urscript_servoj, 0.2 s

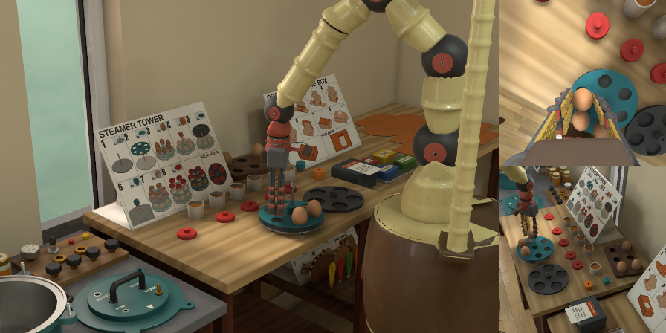R joints 7 1 36 111 0 32 -12, 455 -53 78, 0 0 -100, 9 -100 0, 42. Torso joints 226. Base. Camera 75 1824 928, 22 -91 -36, -97 -24 0
servoj([0.1256, 0.0126, 0.6253, 1.9459, -0.0043, 0.5507, -0.2136])
rq_move(174)
set_torso([0.226])
set_base([0.000, 0.000, 0.0000])

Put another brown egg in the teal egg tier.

servoj([0.1210, 0.0191, 0.6313, 1.9462, 0.0069, 0.5397, -0.2206])
rq_move(185)
set_base([0.000, 0.000, 0.0003])
